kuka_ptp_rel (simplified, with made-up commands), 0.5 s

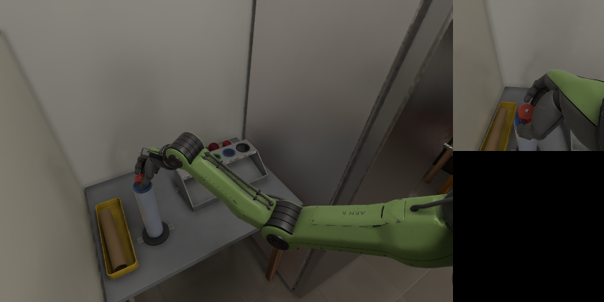R joints 44 9 77 -74 56, 740 -239 287, 41 36 -84, 67 -75 0, 43, tips 15 18 124, 23 75 125, 6 76 125, -10 40 65. Torso joints 735. Base. Camera 332 137 813, 28 -71 -64, -92 -38 2

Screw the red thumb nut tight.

PTP_REL {A1 2.44, A2 0.20, A3 0.05, A4 -4.18, A5 -3.43}
GRIP(64.4)
SET_thumb({thumb_x 0.2, thumb_y -12.5, thumb_z 0.0})
SET_index({index_x 0.0, index_y 13.3, index_z 0.0})
SET_middle({middle_x 0.0, middle_y 12.3, middle_z 0.0})
